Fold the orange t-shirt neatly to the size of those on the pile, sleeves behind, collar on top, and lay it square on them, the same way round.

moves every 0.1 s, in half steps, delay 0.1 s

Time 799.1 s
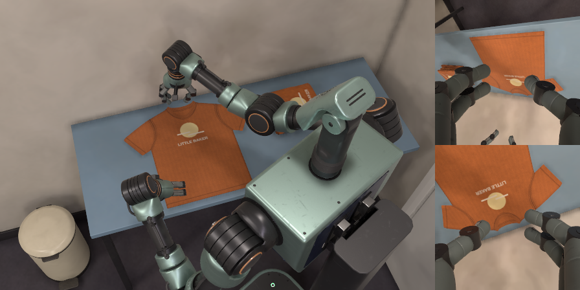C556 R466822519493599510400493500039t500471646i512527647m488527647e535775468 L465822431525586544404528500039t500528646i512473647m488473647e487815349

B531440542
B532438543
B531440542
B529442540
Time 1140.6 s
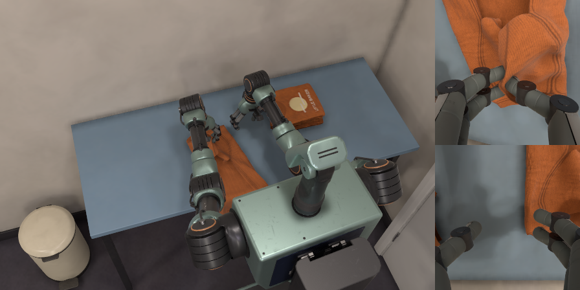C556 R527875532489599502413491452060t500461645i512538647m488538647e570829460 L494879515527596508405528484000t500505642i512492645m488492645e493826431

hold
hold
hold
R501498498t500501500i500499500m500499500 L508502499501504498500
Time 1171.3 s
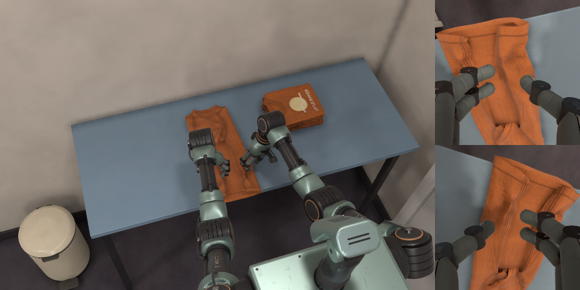C556 R531875485480598493421480443029t500477645i512522647m488522647e578823417 L499875475520598506402520497028t500523645i512478647m488478647e499824393

hold
hold
R502498497503492500500 L502498497502508501500
R502498497503484500500t500499500i500501500m500501500 L502498497503516502500t500501500i500499500m500499500
R502498497506476499500 L504498495506524502500
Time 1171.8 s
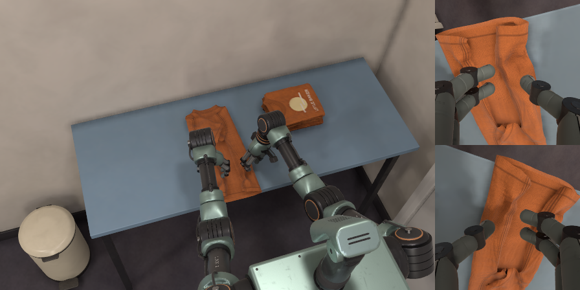C556 R532875485480598494423481439029t500477645i512522647m488522647e579823417 L499875476519598506402519501028t500523645i512478647m488478647e499824393

R504498498507472501500 L502498494506530502500
R504500495507470501500 L502500494505534504500
R504498495507468501500m500501500 L502500494506534505500
R504498495506468499500 L504500495506534505500
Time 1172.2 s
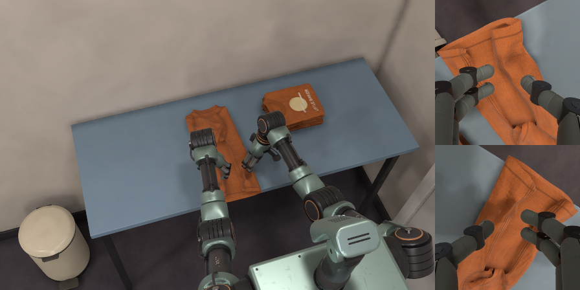C556 R532875485481598494437483424030t500476646i512523647m488523647e578824417 L500875475518598505404517523030t500524646i512477647m488477647e500824393

R504500495506468499500 L505500494505534504500
R504500495506468499500 L504498495505534504500
R504500495507468501500t500499500i500501500 L502498494506534502500t500501500i500499500m500499500
R504498495508468499500 L502498494508534503500
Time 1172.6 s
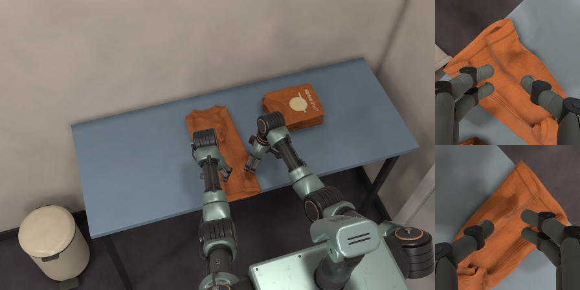C556 R533876485483598494457487411031t500476646i512523647m488524647e578824417 L500876475517598504413513547030t500524646i512477647m488477647e501824393

R505498494507468498500t500499500m500501500 L502500494506534505500t500501500
R504498495506468499500 L504500495505534504500i500499500m500499500
R505500496506468499500 L504498495505534504500
R505500496506468499500 L504498495505534504500
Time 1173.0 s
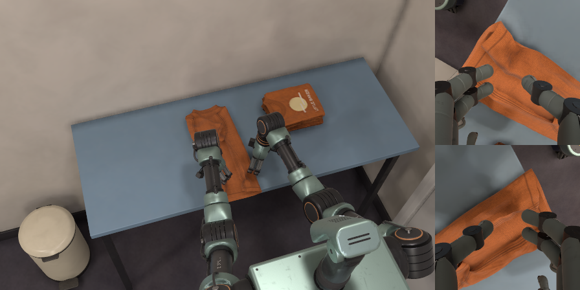C556 R534876484484599495479492403033t500475646i512524647m488524647e578824416 L501876474515599504427508568032t500525646i512476647m488476647e502825392

R504498495506470499500t500499500i500501500 L504500495505532504500t500501500i500499500m500499500
R502498497506468499500 L504500495505534504500
R502500497506470499500 L504498495505532504500
R502498497504474501500 L502498494503528502500
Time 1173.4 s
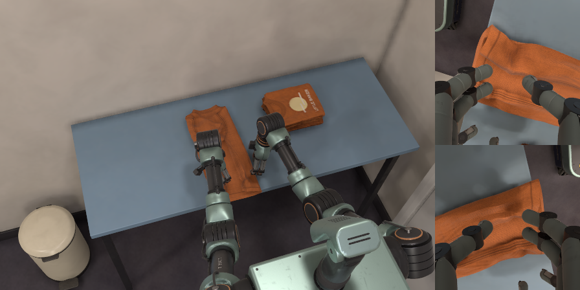C556 R534876484486599495502496400034t500474646i512525647m488525647e578825415 L501876473514599504446504584034t500526646i512475647m488475647e503825392

R504498495503482500500 L501498496502520501500
R502498497501490498500 L500498497502510501500
L500498497
hold
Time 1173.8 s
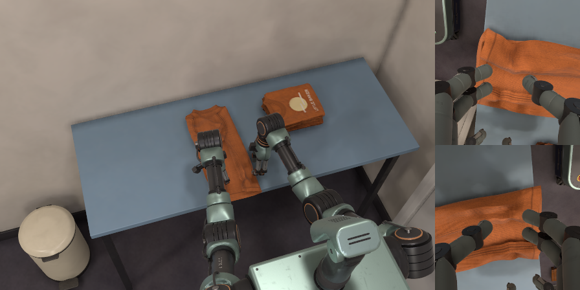C556 R535876484487599495514497401034t500474646i512525647m488525647e578825415 L501876473513599504457502590034t500526646i512475647m488475647e503825392

hold
hold
B504500500
B512500500
B522501500
